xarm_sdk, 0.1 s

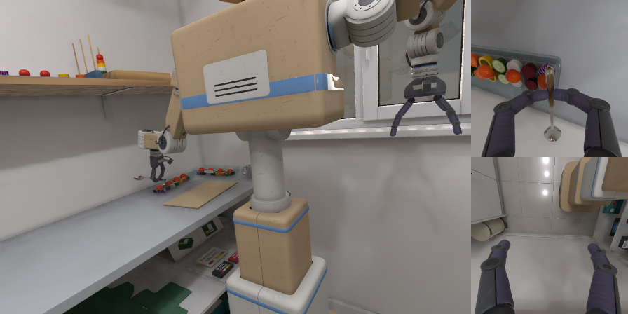R 247 -382 262, 0 0 -100, 0 100 0, 126, tips 0 -74 146, 0 74 147. L 123 709 75, 12 29 -95, -92 -32 -22, 4, tips 0 12 130, 0 -9 131. Base. Camera -646 -362 381, 79 58 -18, 57 -81 -12
right.set_servo_cartesian([247.3, -381.6, 262.4, 179.9, -0.1, 180.0])
right.set_gripper_position(850)
right.move_thumb(0.0, -74.4, 146.1)
right.move_index(0.0, 73.6, 146.7)
left.set_servo_cartesian([122.6, 709.5, 75.5, -167.2, 13.0, -68.0])
left.set_gripper_position(29)
left.move_thumb(0.0, 11.9, 130.1)
left.move_index(0.0, -8.9, 130.6)
base.move(0.0, 0.0, 0.0)

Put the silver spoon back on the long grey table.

right.set_servo_cartesian([247.4, -381.5, 262.5, 180.0, -0.1, 179.9])
left.set_servo_cartesian([56.4, 722.5, 57.2, -175.0, 12.3, -79.2])
left.set_gripper_position(0)
left.move_thumb(0.0, 8.1, 127.5)
left.move_index(0.0, -3.7, 127.9)
base.move(-0.2, 0.0, 0.0)
